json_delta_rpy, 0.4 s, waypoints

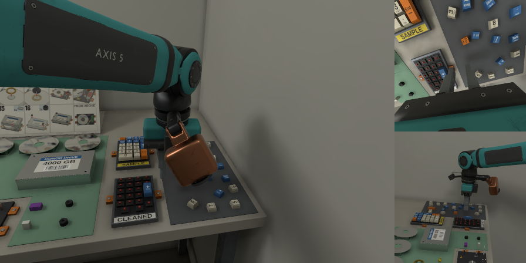R 592 105 54, 0 0 -100, 71 -71 0, 25. Camera 255 -191 379, 74 51 -45, 60 -80 7

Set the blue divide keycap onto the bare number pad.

{"arm": {"position": {"x": 89.9, "y": -36.8, "z": -14.6}, "rotation": {"roll": -0.1, "pitch": -0.1, "yaw": -14.2}}}
